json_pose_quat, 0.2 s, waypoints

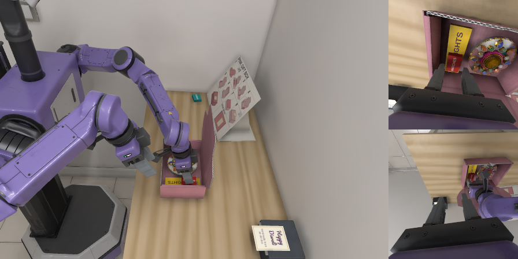R 445 -277 281, 44 9 -89, -20 98 0, 40. L 565 -141 70, 26 1 -97, -3 100 0, 42. Base. Camera 512 -731 840, 6 73 -68, 100 0 10
{"right": {"position": [0.445, -0.277, 0.281], "rotation": [0.231, -0.096, 0.968, 0.023], "gripper": 0.040}, "left": {"position": [0.565, -0.141, 0.070], "rotation": [0.130, -0.015, 0.991, 0.002], "gripper": 0.042}, "base": [0.000, 0.000, 0.000]}

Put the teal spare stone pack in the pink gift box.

{"right": {"position": [0.445, -0.276, 0.281]}, "left": {"position": [0.561, -0.118, 0.115], "rotation": [0.124, -0.036, 0.992, 0.005]}}
